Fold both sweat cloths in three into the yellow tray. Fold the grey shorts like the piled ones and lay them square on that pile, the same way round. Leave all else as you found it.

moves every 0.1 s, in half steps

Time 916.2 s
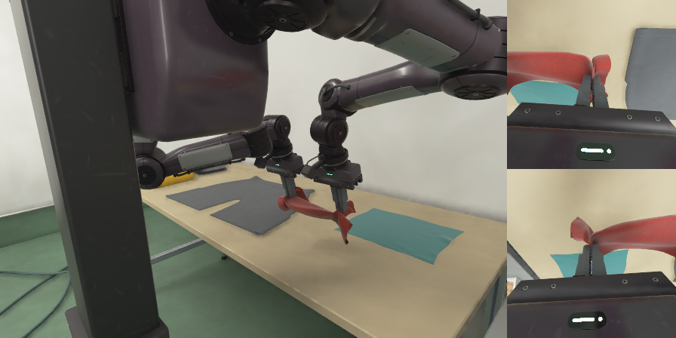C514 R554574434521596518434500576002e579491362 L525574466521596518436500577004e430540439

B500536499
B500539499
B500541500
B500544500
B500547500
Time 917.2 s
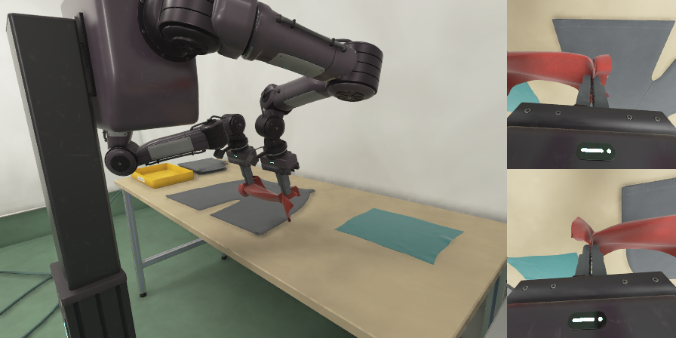C514 R521574473521596517435500576002e547491401 L493574505521596517436500577004e398540478

B499559500
B500562500
B500563500
B500564500
B500566499
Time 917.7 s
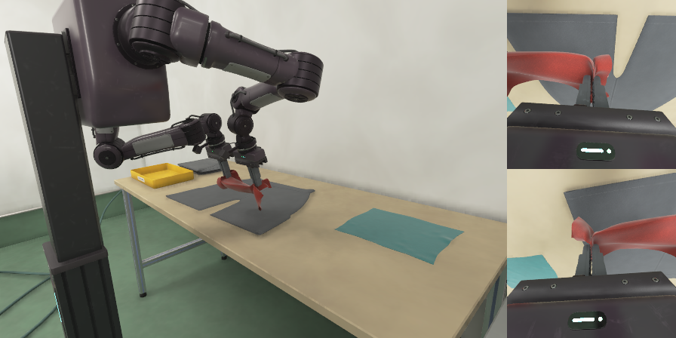C514 R502574496521596517435500576002e525491427 L473574529521596517436500577004e376540505

B500567499
B500567499
B500567500
B500568500
B500569500
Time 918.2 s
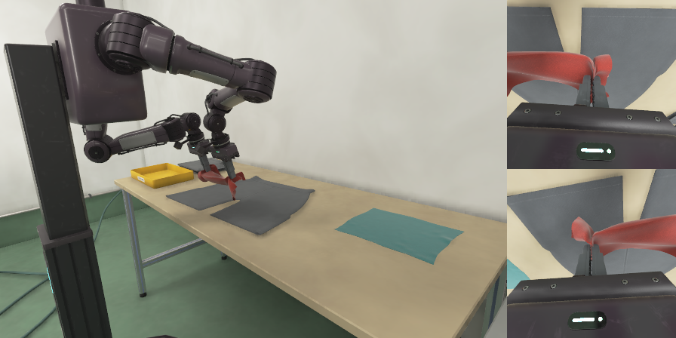C514 R476574528521596517435500576002e501491456 L448574560521596517436500577004e352540533

B501569499
B501569499
B500568500
B500568500
B500567500
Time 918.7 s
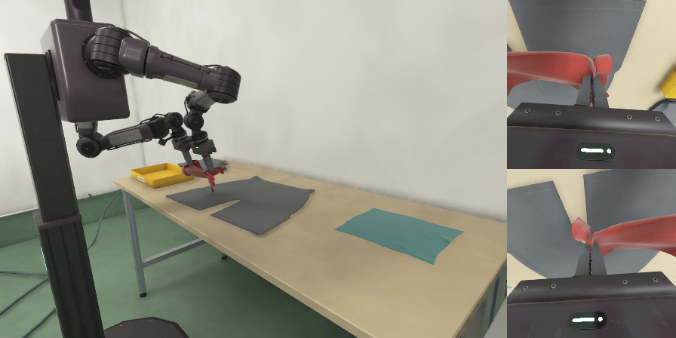C514 R452574557521596517435500576002e477491485 L424574590521596517436500577004e328540563

B500567499
B500566499
B500565500
B500564500
B500562499
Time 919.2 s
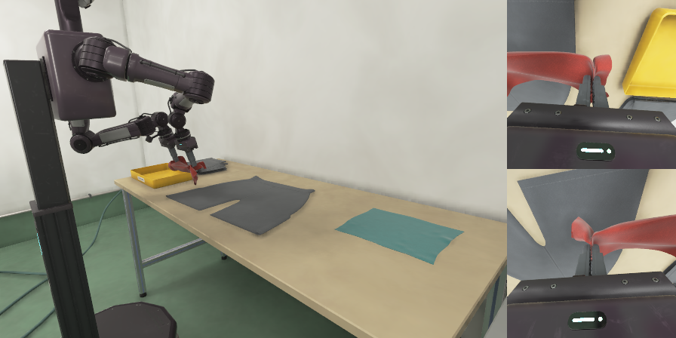C514 R429574585521596517435500576002e454491513 L401574618521596517436500577004e305540591

B500560499
B500559500
B500557500
B500555500
B500552500
